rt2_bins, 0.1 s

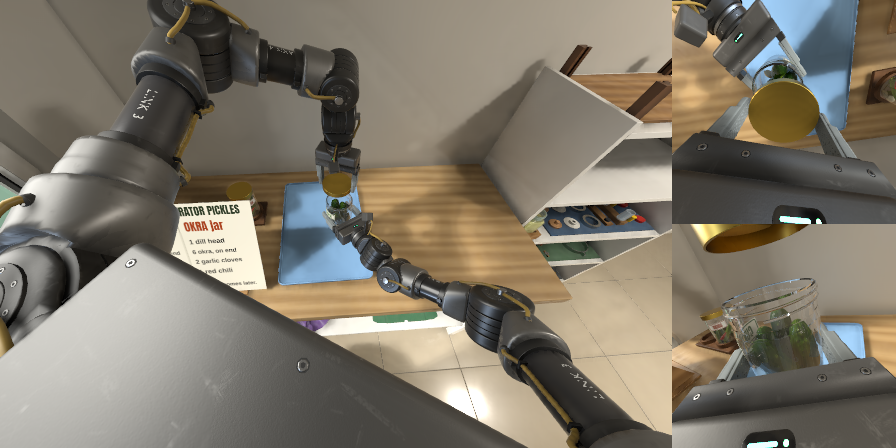R 558 240 142, 53 85 -5, 85 -53 0, 81. L 563 243 258, 2 2 -100, -10 100 2, 89. Base. Head 26 53. Camera 117 32 722, 54 26 -80, 43 -90 0

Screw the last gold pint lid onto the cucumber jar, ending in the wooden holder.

0 128 128 128 128 128 128 94 127 127 120 127 129 131 80 128 128 128 128 128
